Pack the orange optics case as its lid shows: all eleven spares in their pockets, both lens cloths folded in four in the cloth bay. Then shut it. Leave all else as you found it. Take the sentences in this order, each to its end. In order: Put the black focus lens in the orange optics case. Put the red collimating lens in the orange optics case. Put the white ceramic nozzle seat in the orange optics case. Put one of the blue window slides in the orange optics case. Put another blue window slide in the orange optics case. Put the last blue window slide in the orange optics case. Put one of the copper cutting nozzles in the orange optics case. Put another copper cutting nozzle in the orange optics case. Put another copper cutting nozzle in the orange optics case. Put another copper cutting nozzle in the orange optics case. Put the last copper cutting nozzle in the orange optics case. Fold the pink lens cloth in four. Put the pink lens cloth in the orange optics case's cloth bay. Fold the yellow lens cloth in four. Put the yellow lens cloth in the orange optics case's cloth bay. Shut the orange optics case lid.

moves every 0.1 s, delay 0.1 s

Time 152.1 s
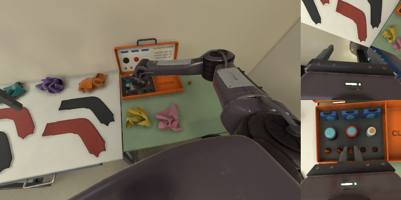C555 R479650384489587549597500522019e558564337 L395568290500600500589500545110e396493213 E474554

R501499499500500500497
R500499499500500500497
hold
hold
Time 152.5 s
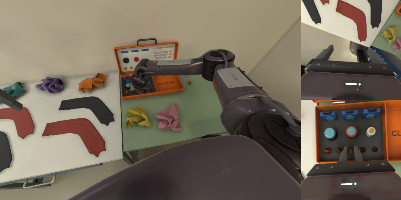C555 R479650384489587549597500522019e558564337 L395568290500600500589500545110e396493213 E474554

R501499499500500500497
R501499499500500500497
R501498499500500500497
R501499499500500500497
hold
R501500499500500500497
R500501499500500500497
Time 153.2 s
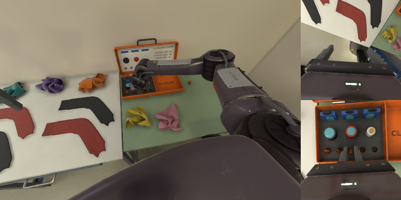C555 R479650384489587549597500522019e558564337 L395568290500600500589500545110e396493213 E474554

R500503499500500500497
R501505499500500500497
R501505499501500500497
R501504499501500500497
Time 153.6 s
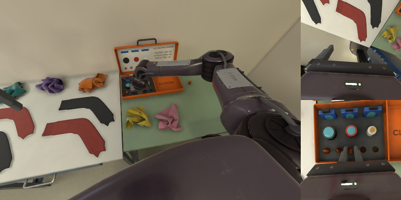C555 R479652384489587549597500522019e558565337 L395568290500600500589500545110e396493213 E474554

R500504499
hold
R501500499500500500497
R501500499500500500497
hold
R501500499500500500511
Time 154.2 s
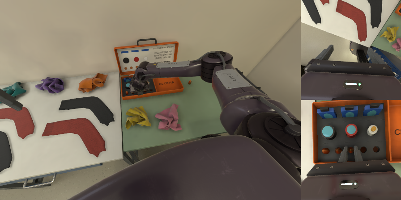C555 R479653384489586549597500522019e557566337 L395568290500600500589500545110e396493213 E474554

hold
hold
hold
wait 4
R500493499
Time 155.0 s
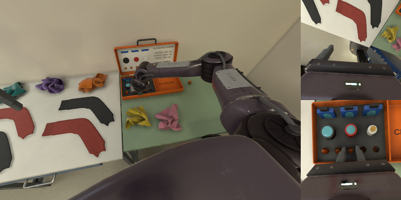C554 R479653384489586549598500522030e557566337 L395568290500600500589500545110e396493214 E474554

R500486499
R501476500
R504471500
R513472503
